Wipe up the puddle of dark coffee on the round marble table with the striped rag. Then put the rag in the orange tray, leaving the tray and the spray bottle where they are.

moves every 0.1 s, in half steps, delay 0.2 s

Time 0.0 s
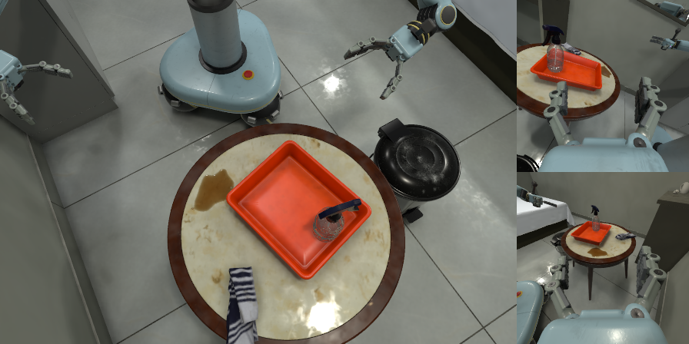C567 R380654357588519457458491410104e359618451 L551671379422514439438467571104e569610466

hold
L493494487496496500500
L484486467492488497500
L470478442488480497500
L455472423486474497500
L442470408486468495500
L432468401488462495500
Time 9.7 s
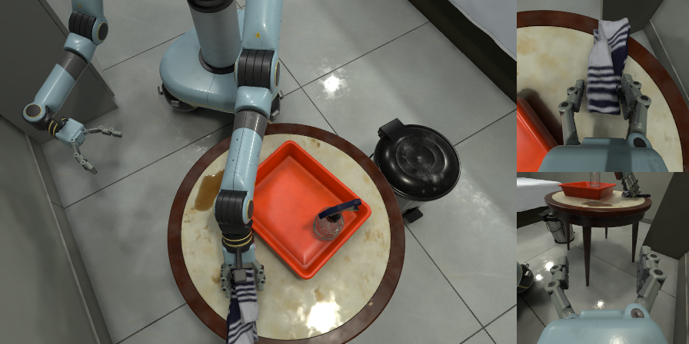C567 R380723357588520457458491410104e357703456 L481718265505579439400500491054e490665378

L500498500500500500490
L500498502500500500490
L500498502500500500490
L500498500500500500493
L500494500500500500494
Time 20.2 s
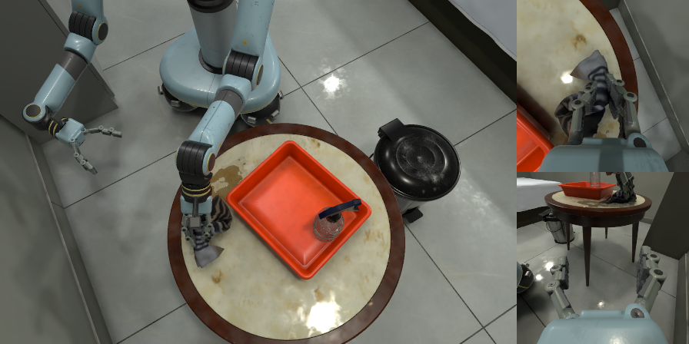C567 R380724357588519457458491410104e357703456 L451715295490582443401486498005e479689399

L509502609503498510500
L525502608503496510500
L533502602503496508500
L536502587504496504500
L535502569502496500500
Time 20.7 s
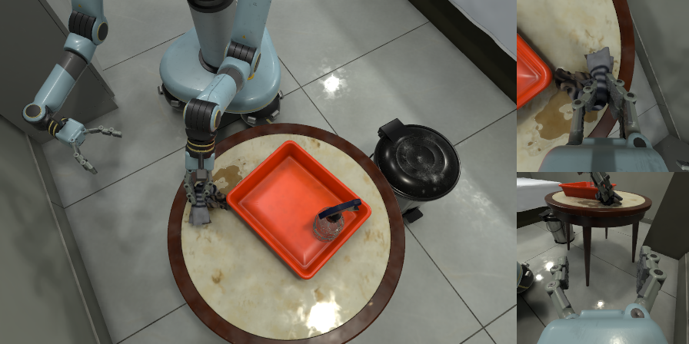C567 R380724357588519457458491410104e357703456 L451715323483581444403477496005e477702421

L536502557502496498500
L539502553
L541500549500496498500
L543500547500496496500
L547500545501496492500
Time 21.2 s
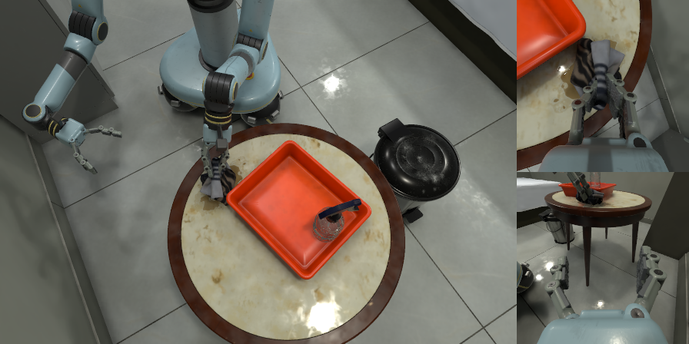C567 R380723357588519457458491410104e357703456 L459715339484582444403477493005e482709437

L549500543501498492500
L551500540499502490500
L554500536501506488500
L556500534503508486500
L558500532503510484500
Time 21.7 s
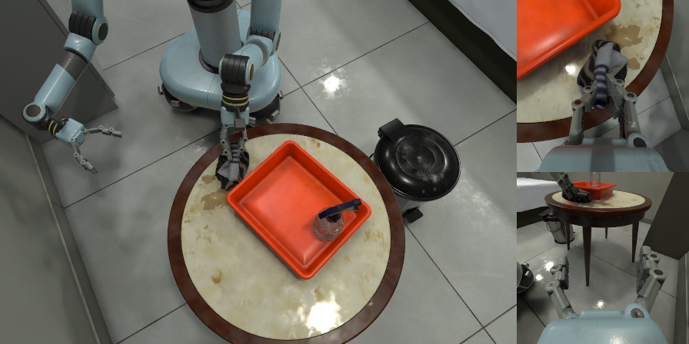C567 R380723357588519457458491410104e357703456 L472715350490582443402482492005e492712447

L558500528503508484500
L561500524505504486500
L563500520507498488500
L563500518507492490500
L559500516504486494500
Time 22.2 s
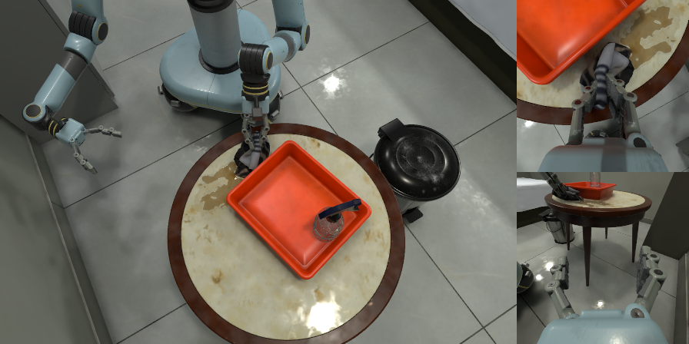C567 R380724357588519457458491410104e357703456 L487715358497584446400496499005e514711450

L551500511502484498500
L532500506
L512498501500496500500
hold
hold
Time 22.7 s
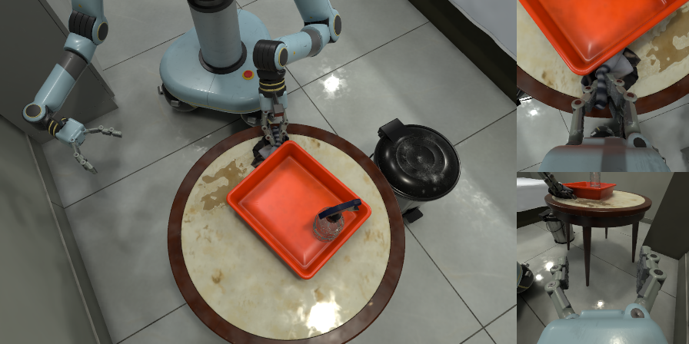C567 R380723357588519457458491410104e357703456 L500715362506586449401500489005e536704449

L470500494498508500500
L439498486498514504500
L421498479495516508500
L420498473493512510500
L414498462493500516500
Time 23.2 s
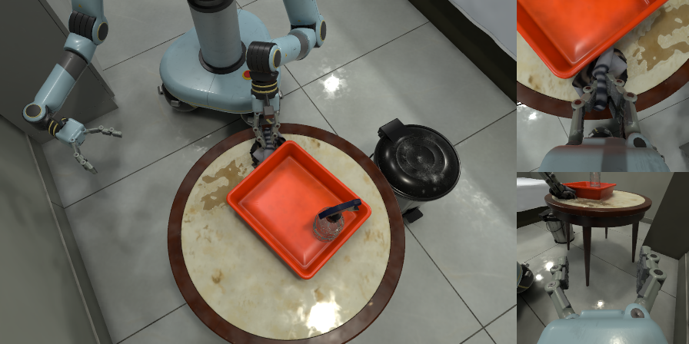C567 R380724357588520457458491410104e357703456 L492715360501585448400498495005e526708449

L409500450495490522500
L412500442497490522500
L416498436499496518500
L422498431501500514500
L431498425501502510500
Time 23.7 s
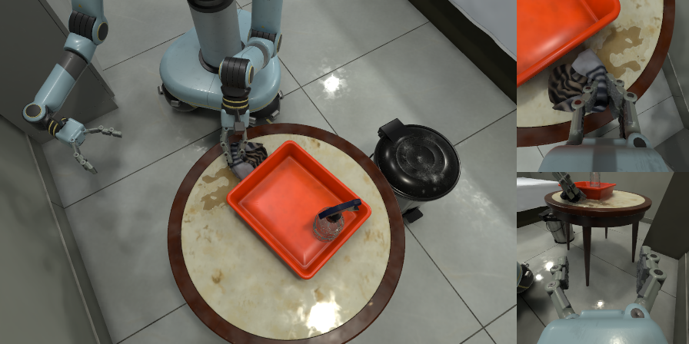C567 R380723357588520457458491410104e357703456 L470715347489582444402482493005e493711445

L445498428500504506500
L458498433
L470498440498502500500
L474496442498502498500
L478496442498504498500
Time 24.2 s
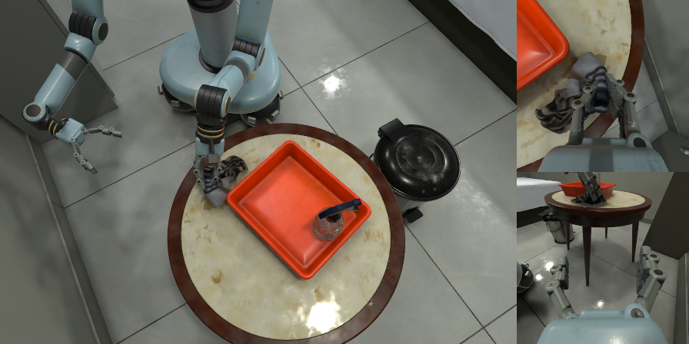C567 R380724357588520457458491410104e357703456 L454715328483582445403477495005e480706429

L482498441498502498500
L488498439498502498500
L492498437498502496500
L496498436496500494500
L498498436497498492500
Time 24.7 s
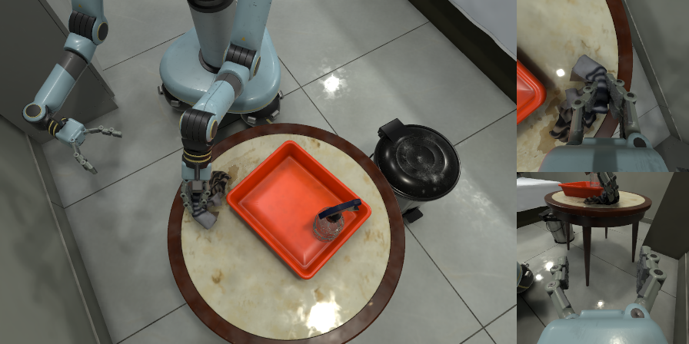C567 R380724357588520457458491410104e357703456 L448715314484582445402479498005e477700416

L502498438497500492500
L506496436496500494500
L512498437498500496500
L514498437498500496500
L518498437498498498500
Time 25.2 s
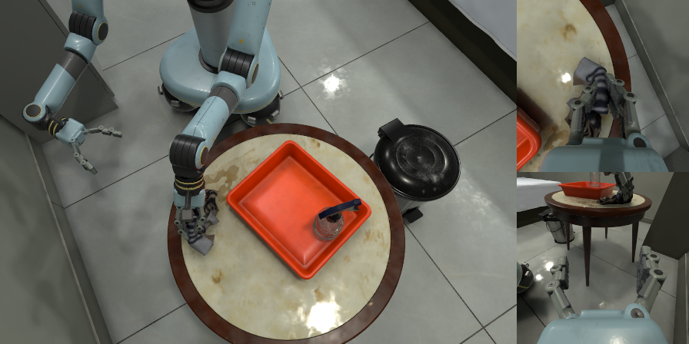C567 R380724357588520457458491410104e357703456 L447715296489582444401486499005e476690402

L522496441
L529496458
L533498480500498502500
L537500519500496504500
L534502554
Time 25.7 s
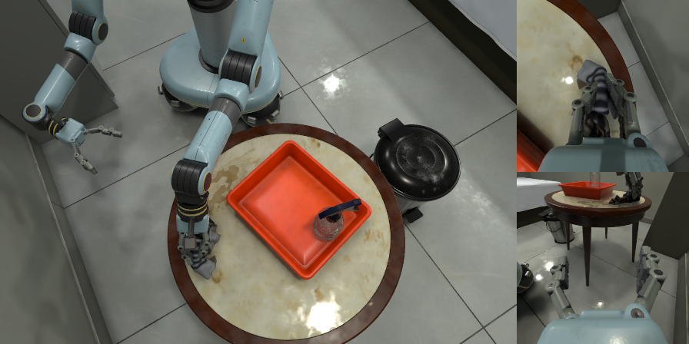C567 R380724357588520457458491410104e357703456 L452715282491582444401488499005e478679390

L531500574500498502500
L523500582500498504500
L498502588502500506500
L478504593503502508500
L490502594503502508500
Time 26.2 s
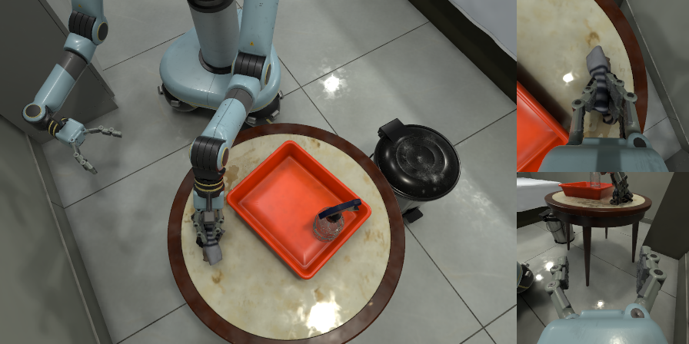C567 R380724357588519457458491410104e357703456 L459715298489582443401484497005e484692401

L516502593504502506500
L542502585
L557502574502504500500
L556502560500504498500
L549502549500502496500
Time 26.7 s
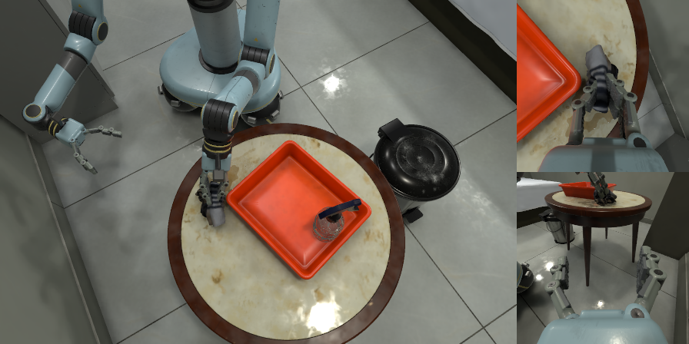C567 R380723357588519457458491410104e357703456 L461715322484582444402479499005e487704420

L545500543500502494500
L543500543501502492500
L543500543499500490500
L545500543499500490500
L545500541501502488500
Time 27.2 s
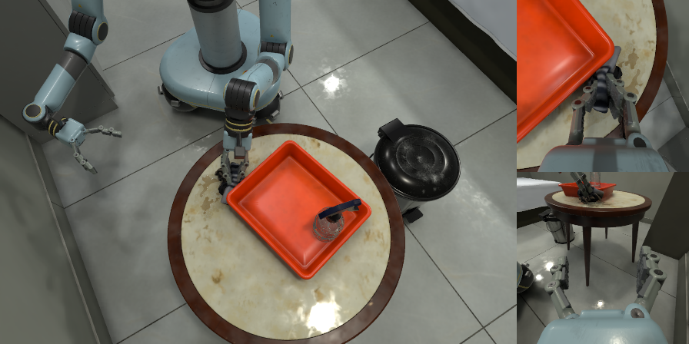C567 R380723357588519457458491410104e357703456 L473715334486582444401484502005e501709430

L545500541501504488500
L543500543503504488500
L543500543505502488500
L543500541505498488500
L545502541507492490500
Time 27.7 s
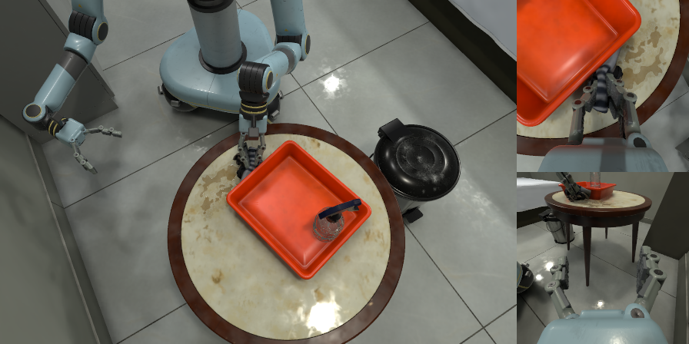C567 R380723357588519457458491410104e357703456 L485715346493583445400494504005e514709439

L545500541506486494500
L545500541504484498500
L543500539502484498500
L538500535502484498500
L521500521502490500500
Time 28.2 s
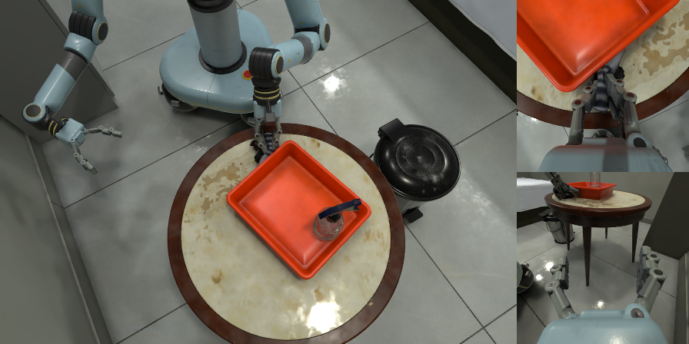C567 R380724357588519457458491410104e357703456 L495715356502585448400499496005e528707445

L508500507
hold
hold
hold
L470502500500506502500
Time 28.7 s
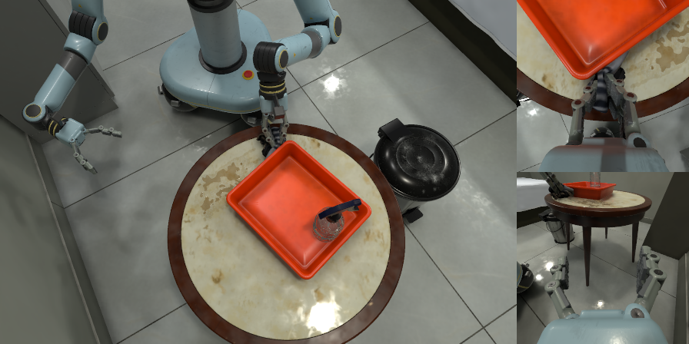C567 R380724357588520457458491410104e357703456 L500715360506586449401500488005e536704447

L438504498498514504500
L420502495496514506500
L420502491493510510500
L421502481493502516500
L426502473495492520500
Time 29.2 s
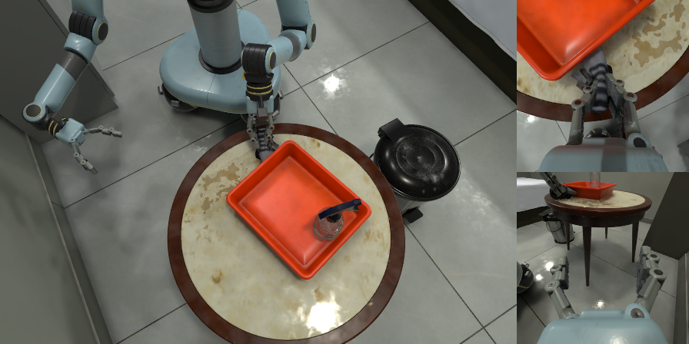C567 R380724357588520457458491410104e357703456 L490716359500585447400497496005e519710450

L430498465497488518500
L433498459499490516500
L437498454501496514500
L441498450501500510500
L445498446499502508500
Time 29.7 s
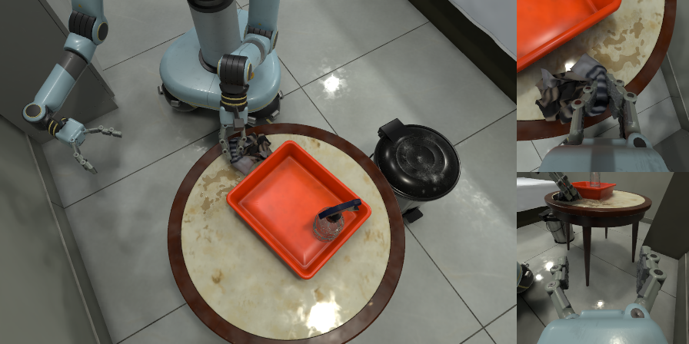C567 R380723357588520457458491410104e357703456 L471716352490582444402483491005e490711449

L448498444500504506500
L454498443500504504500
L460498441500504502500
L468498444498504500500
L473498450498504500500
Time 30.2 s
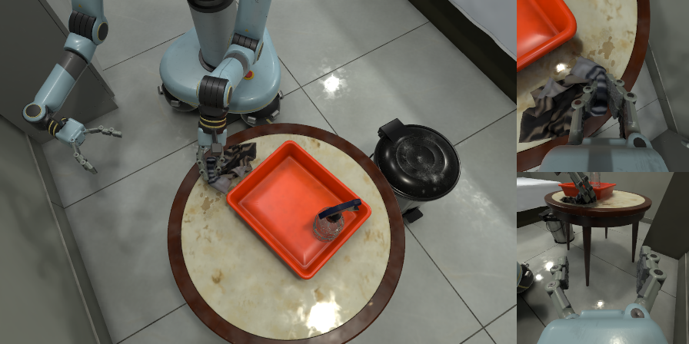C567 R380724357588520457458491410104e357703456 L455716335484582445403477493005e478708436

L479498452498504500500
L483498451498504498500
L485498449
L486498447498502498500
L490498447498502496500
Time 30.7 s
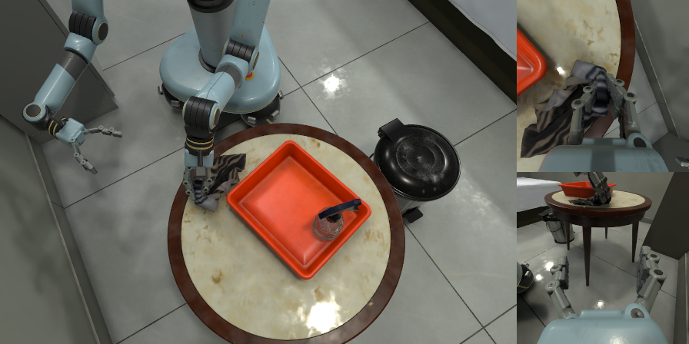C567 R380724357588520457458491410104e357703456 L448716322483582446403478497005e475703424

L494496445498502496500
L496496446496502494500
L498498446496500494500
L502498446497500492500
L504496444496500494500
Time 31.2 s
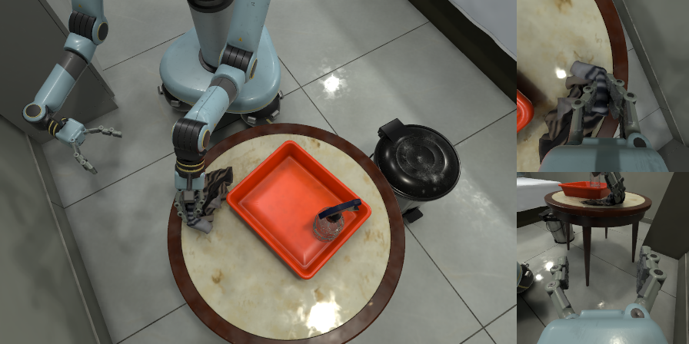C567 R380724357588520457458491410104e357703456 L445716307486582445402482499005e474696411

L508496444498500494500
L510498447498500496500
L512498447498500498500
L514498447498500498500
L518498445
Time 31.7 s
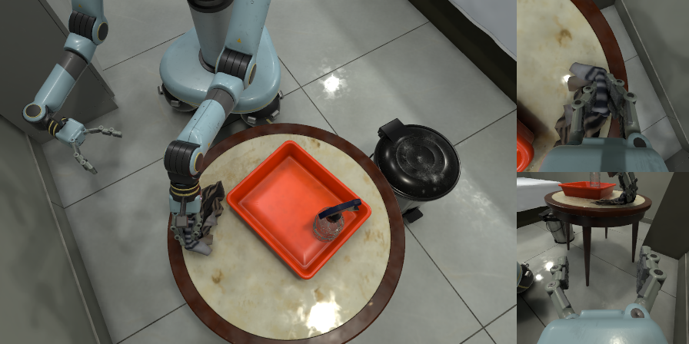C567 R380724357588520457458491410104e357703456 L445716294490582444401488499005e474688399

L519498449
L523498461
L523498482500498502500
L519498521
L516498557498498502500
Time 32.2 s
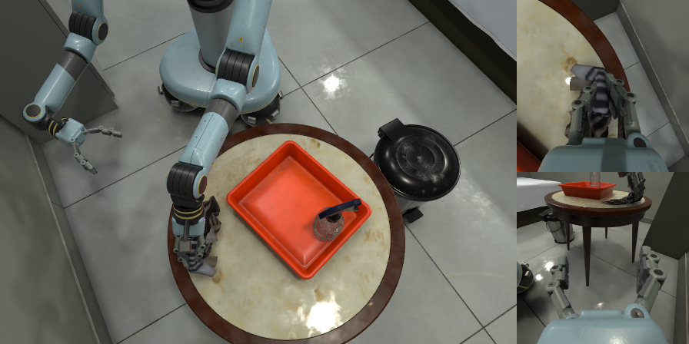C567 R380724357588520457458491410104e357703456 L448716281491582444401489500005e477677389

L513500575500498502500
L515502577502498504500
L513502577502498506500
L513504577501500508500
L509502579503500508500
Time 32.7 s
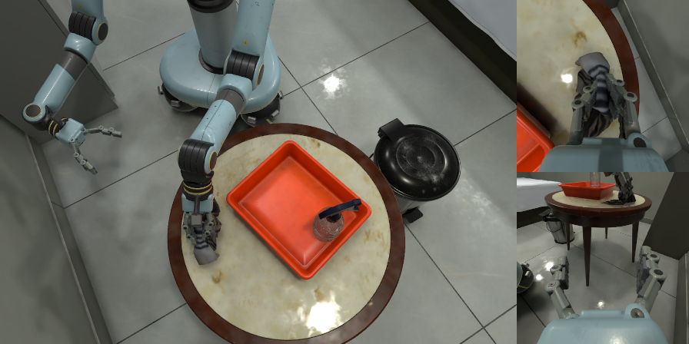C567 R380724357588519457458491410104e357703456 L453716296489582443401486498005e479690400

L511502579503500508500
L515502577504500506500
L523504574504500504500
L529502570
L533502568
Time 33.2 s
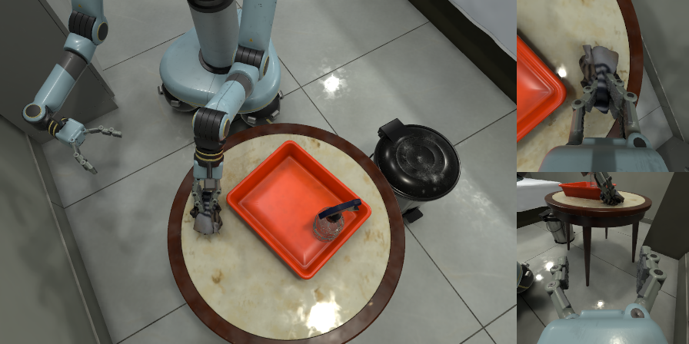C567 R380723357588519457458491410104e357703456 L456716317483582445402479498005e483702417

L532500560
L531500552500500498500
L533502546500500496500
L537502545500498496500
L539500541500498494500
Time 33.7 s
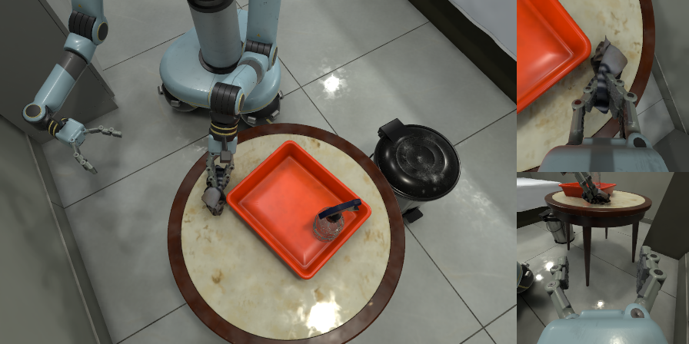C567 R380724357588519457458491410104e357703456 L463716333484582444402479498005e489708430

L539500539501500492500
L542500537499500490500
L544500535499502490500
L546500533501504490500
L548500531503506490500
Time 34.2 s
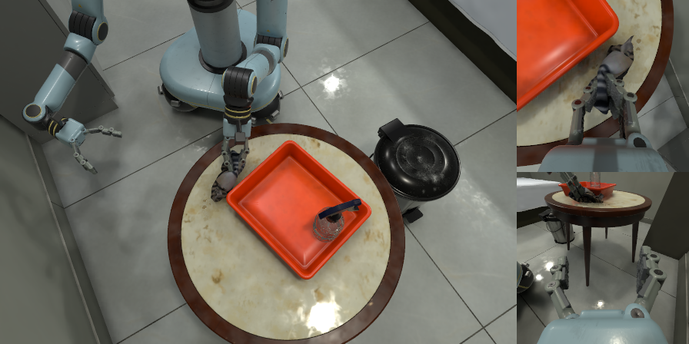C567 R380724357588519457458491410104e357703456 L473716342489582444401484498005e497711439

L548498527503506486500
L550498525503506486500
L550500525505500488500
L553500524505494490500
L550500527504488494500
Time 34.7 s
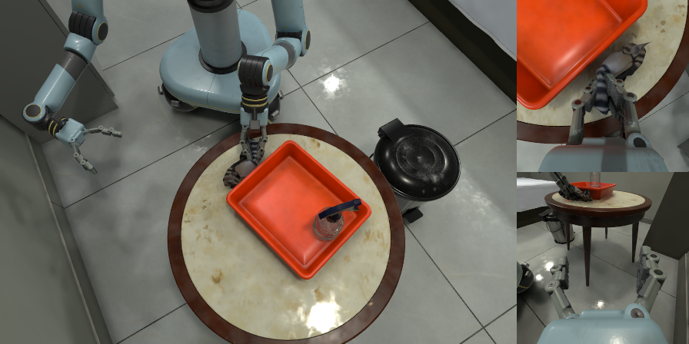C567 R380724357588519457458491410104e357703456 L487716351495584445400496502005e514710444

L548500531504486496500
L542500533504484498500
L534500530502484500500
L521500519
hold
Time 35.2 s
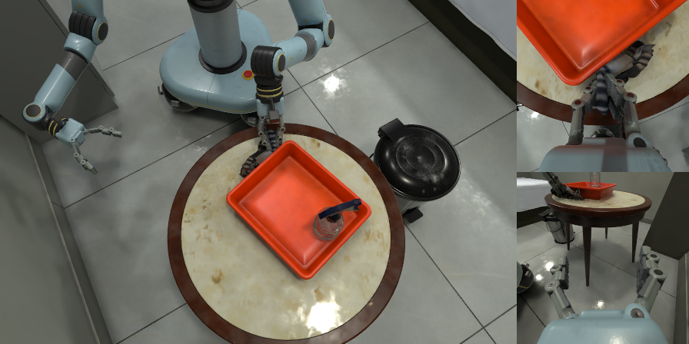C567 R380723357588519457458491410104e357703456 L498716358504585448400500492005e531706447

hold
hold
hold
hold
L479500481500510500500
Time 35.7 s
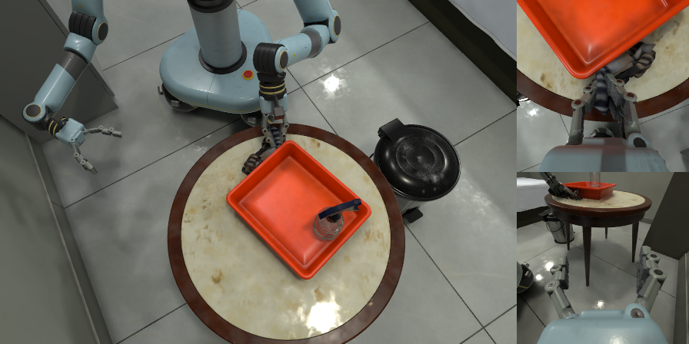C567 R380723357588520457458491410104e357703456 L500716360506586449401500488005e536704448

L457498461498518500500
L445498450496522500500
L445498450496520502500
L447498448493512508500
L447496448493504514500
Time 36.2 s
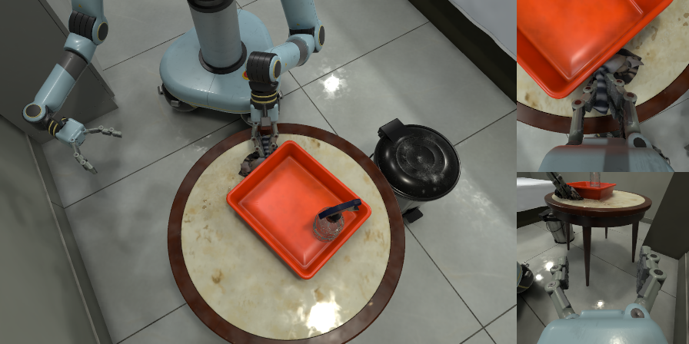C567 R380724357588520457458491410104e357703456 L493716354500585447400500499005e524708444

L449498450495496516500
L451498453497494516500
L453498457499496514500
L457498459499498512500
L461498461499498510500
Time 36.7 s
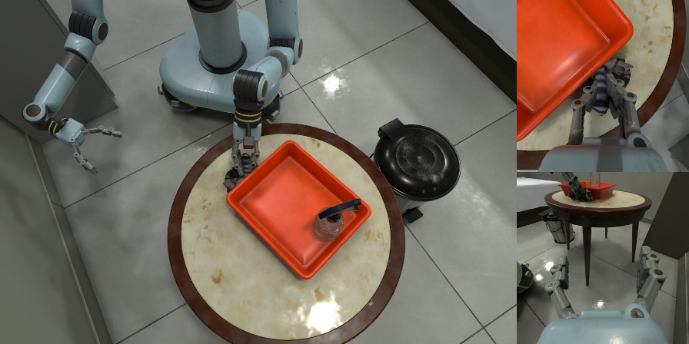C567 R380724357588520457458491410104e357703456 L480716340490583444401490502005e508710436

L461498461501500508500
L460500463501500508500
L458500463502498506500
L459498461500496504500
L461496461
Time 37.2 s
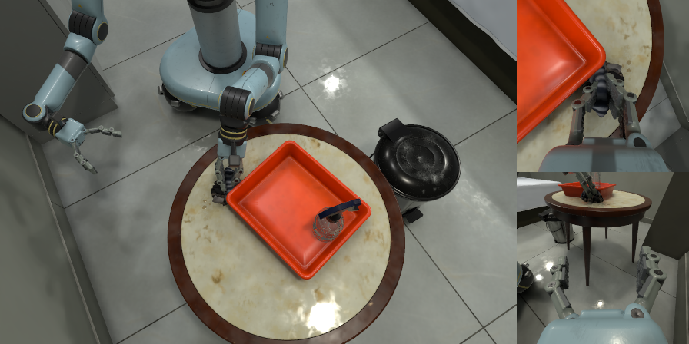C567 R380724357588520457458491410104e357703456 L468716329484582445402481501005e497708427

L463498461500498502500
L465498460
L467498458498498500500
L473498454498498498500
L479498450498498496500
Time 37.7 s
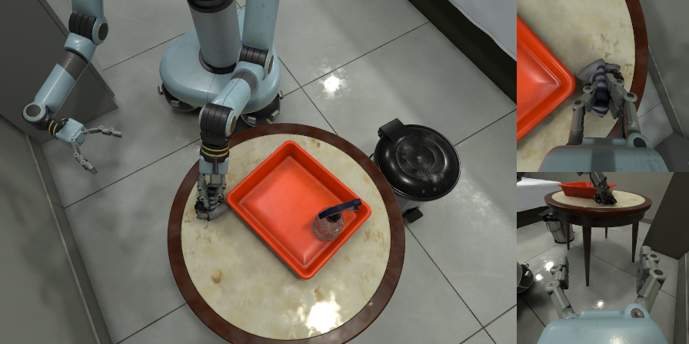C567 R380724357588520457458491410104e357703456 L457716317483582446402479498005e486703419

L488498447498500496500
L496498446498500494500
L502496444497498492500
L506496444496498494500
L512498447
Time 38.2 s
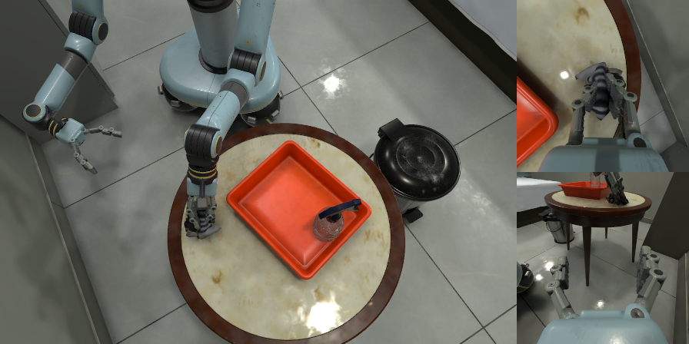C567 R380724357588520457458491410104e357703456 L453716303488583445401484498005e481696408

L518498447498498498500
L520498447
L523496449
L527498452500498502500
L529498454500496502500
